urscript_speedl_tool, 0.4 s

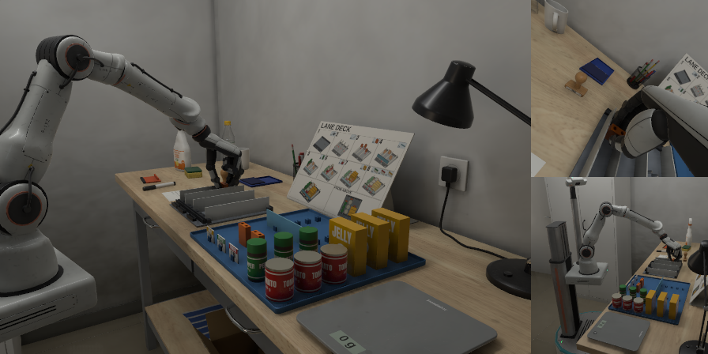R -150 363 1431, 1 100 1, 87 -1 50, 16, tips 21 46 177, 34 84 178, 9 84 178, -14 61 79, -31 60 72. Base. Camera 423, 0 23 97, 100 2 0

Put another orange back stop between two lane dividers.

speedl(in_tool([-0.009, -0.001, -0.041, 0.00, 0.00, 0.00]), a=5)
rq_move(195)
set_thumb([0.000, -0.017, 0.000])
set_index([0.000, 0.017, 0.000])
set_middle([0.000, 0.020, 0.000])
set_ring([0.001, -0.007, 0.026])
set_little([0.003, -0.010, 0.021])
set_base([0.000, 0.000, 0.000])
